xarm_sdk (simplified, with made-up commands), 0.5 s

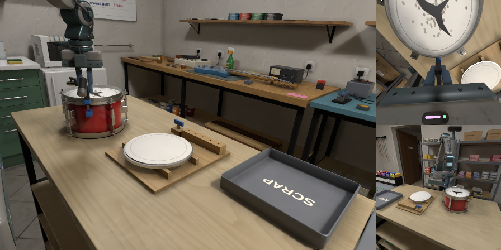R 421 288 188, 0 0 -100, 90 -44 0, 15. Base. Camera 198 -491 381, 60 70 -37, 77 -63 6
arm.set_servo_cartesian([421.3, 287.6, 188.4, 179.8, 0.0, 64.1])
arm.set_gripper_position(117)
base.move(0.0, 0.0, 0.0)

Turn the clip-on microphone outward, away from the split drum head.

arm.set_servo_cartesian([420.8, 287.1, 166.9, 179.8, -0.1, 63.7])
arm.set_gripper_position(0)
